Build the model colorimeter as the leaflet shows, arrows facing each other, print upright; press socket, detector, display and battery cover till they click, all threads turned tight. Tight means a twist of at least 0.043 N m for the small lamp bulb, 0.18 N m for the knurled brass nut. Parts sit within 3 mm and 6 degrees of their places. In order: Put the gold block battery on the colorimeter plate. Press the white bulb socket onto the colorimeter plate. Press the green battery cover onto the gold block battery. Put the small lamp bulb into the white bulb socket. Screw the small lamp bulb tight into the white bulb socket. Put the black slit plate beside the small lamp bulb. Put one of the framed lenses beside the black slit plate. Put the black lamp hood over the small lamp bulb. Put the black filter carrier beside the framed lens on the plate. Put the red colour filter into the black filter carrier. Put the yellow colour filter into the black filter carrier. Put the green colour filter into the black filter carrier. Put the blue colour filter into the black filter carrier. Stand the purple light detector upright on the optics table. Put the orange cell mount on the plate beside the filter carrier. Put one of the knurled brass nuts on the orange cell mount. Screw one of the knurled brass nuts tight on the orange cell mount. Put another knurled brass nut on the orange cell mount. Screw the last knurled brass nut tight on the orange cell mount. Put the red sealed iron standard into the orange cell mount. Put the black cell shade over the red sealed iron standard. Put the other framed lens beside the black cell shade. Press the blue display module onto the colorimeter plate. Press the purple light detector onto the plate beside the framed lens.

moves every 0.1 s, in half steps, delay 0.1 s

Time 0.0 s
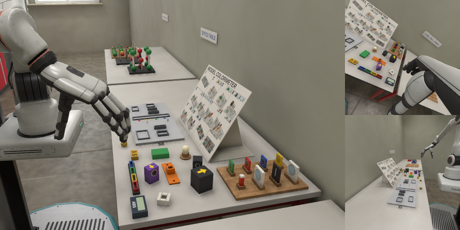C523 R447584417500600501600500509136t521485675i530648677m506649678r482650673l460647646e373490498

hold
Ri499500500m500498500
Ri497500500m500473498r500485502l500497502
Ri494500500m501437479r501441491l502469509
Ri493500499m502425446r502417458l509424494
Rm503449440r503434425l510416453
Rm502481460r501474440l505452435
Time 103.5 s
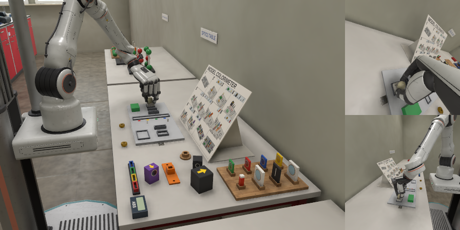C523 R469635614502600501584499446011t521543676i522590678m509562597r486557586l470557578e408504555

R500500498500500502500m500500496r500501496l500501497
Rm500500496l500501497
Rm500501497r499501497
Rm500501497r499502498l500501498
hold
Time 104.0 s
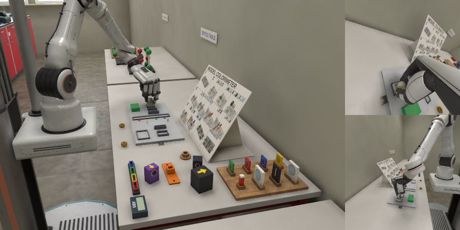C523 R469635614501600500584499446012t521544676i522590678m509563591r486558581l469559573e408504555

Rm500501499
R498496498502498502500t501512497i501487496m500500502r500501501l501499501
R498492498t501504499i501496498m500500503r500499503l501499502
R498484498t500496500i499503499m500499508r500500508l502496508
R500474498t500494500i500505500m500499513r500498506l501498507
R500464498t499493501i499505501r500499504
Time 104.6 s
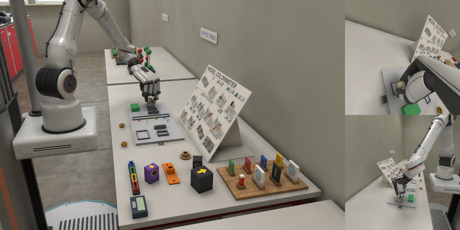C523 R469633614501600501585500447014t522542676i522592677m509562596r486559586l470556578e407503553

R500458498t500497501m499500507r500500503l500500503
R500456498r500500503
R500462498r500500503l500500503
R500478498r500500503
R498490498l501500502
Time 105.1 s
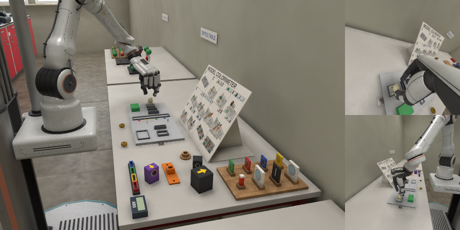C523 R469624614500600501585500447020t521537677i521596678m509561605r486558591l469556583e406500549

Rr500499502
hold
R500500498
hold
Ri500499500
R502500496
hold
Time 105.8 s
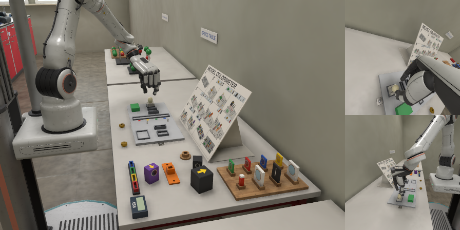C523 R469623614500600501585500447020t521537677i522596678m509561605r486557594l470556585e406500548

Ri500499500
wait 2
Ri500501500
Rt500492501i501510502m499501509
Rt500475503i502527503m498507535
Rt500460500i505540500m497541562
Rt500458497i508533498m502577558
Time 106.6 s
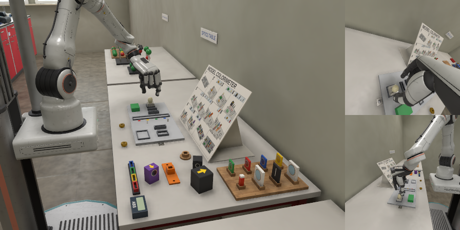C523 R469623614500600501585500447050t521520680i526618682m506564632r486557594l470556585e406500548

Ri506518497m500574531
Rt500487497i507511497m499544506
Ri503506498m500516499
hold
R500492496t500503501i500499500m501495500
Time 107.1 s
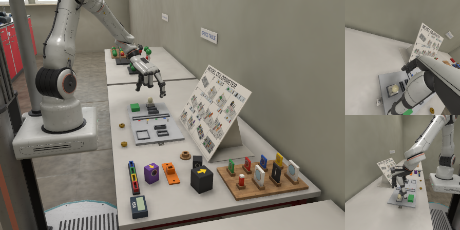C523 R469623614500600501585500447136t521484675i534645678m507648678r486557594l470556585e406500548

R500472494t500509501i500492500m501489500
R502450484500498500500t500511501i500491499m501488500
R508432468500496500500t500512500i499494498m501488500
R512428452500496500500t500512500i499493499m500488500
R516432438500494500500t500512500i500489500m500488500
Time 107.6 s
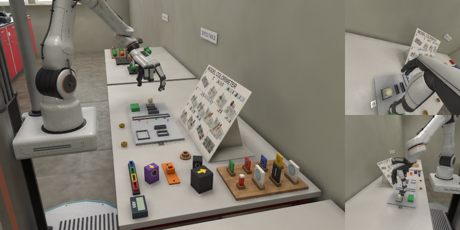C523 R470612609500600501586500448113t521499677i534634678m509632678r486557594l470556585e403496542

R518442428498492500500t500513500i500487500m500488500
R522448420498492500500t500512500i500487500m500488500
R524456418500492500500t500511500i500488500m500488500
R527462416500492500500t500510500i500488500m500488500
R529466414498492498500t500510500i500488500m500488500
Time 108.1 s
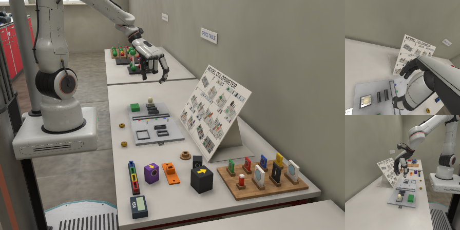C523 R476598589500600502589501455073t521518677i534613678m509612678r486557594l470556585e396491521

R531470414498492498500t500509500i500488500m500488500
R533474412498490498500t500509500i500488500m500488500
R533476414498490500500t500510500i500488500m500488500
R535478414498492498500t500510500i500489500m500495500
R539480412498492498500t500511500i500495500m500495500
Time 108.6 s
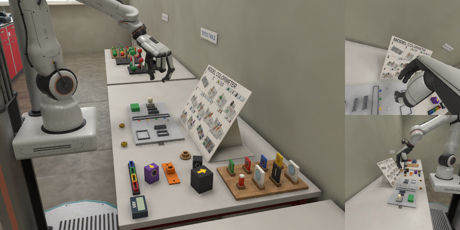C523 R485590567499600502593501464038t521533677i534593678m509592678r486557594l470556585e385491506

R539484412498490498500t500500499i500499500m500498500
R541484412498490498500t501506498i500496499m500493498r500500498l500500498
R543486412498492498500t500503500i500498500m500499500r500501500l500499500
R545490414498492498500t500502501r500500501l500500501
R547492416498490498500t500501501r500500501l500500501
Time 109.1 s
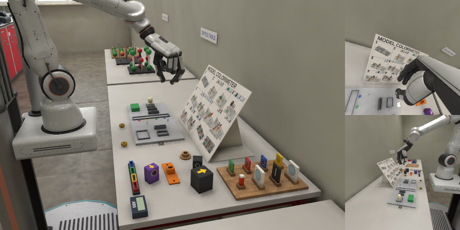C523 R496586543499600501596501472024t522542676i534587678m509587677r486557593l470555584e375492503

R547492416498490498500t500503499i500498499m500498499
R549494416498490498500t501513497i499494498m500494498r500500496l501501497
R551496416498492498500t500502500i500501500m500501500r499500500l501500500
R553498416498492498500t500504500i500499500m500499500r500500499l500500499
R553500418498490498500t499495502i501504501m500503501r500500502l500500501
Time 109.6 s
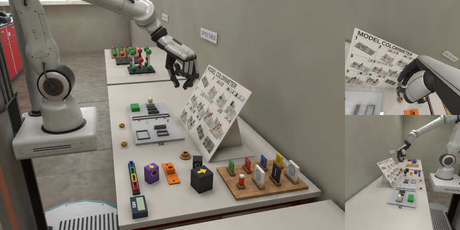C523 R510585519499600501599501483017t522548676i533586677m509586677r486557593l470556584e379491510

R554502420498490498500i500502501
R556502422498490498500
R556504422500492498500
R558508424500492498500
R560510424498490498500
